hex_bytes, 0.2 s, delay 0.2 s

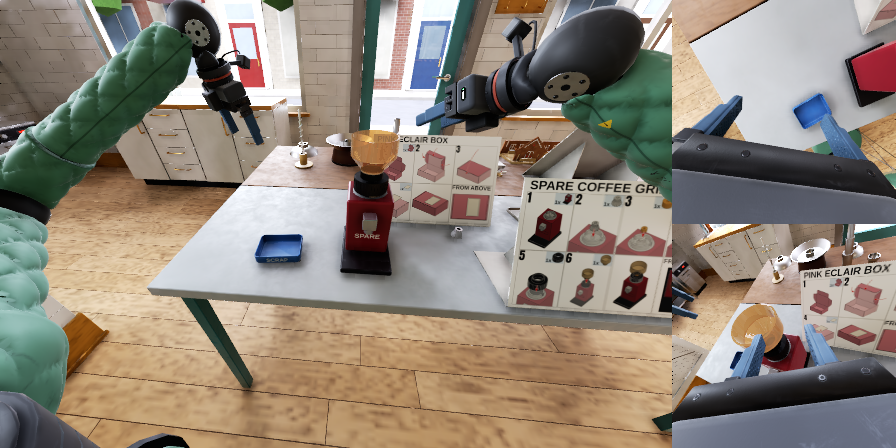R 198 102 482, -39 48 79, 92 13 37, 56. L -237 160 610, 14 96 24, 74 6 -67, 110. Camera 479, 0 60 80, 100 0 0

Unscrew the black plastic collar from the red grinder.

85B61990E73478C8097DF8418078537B46C883B000
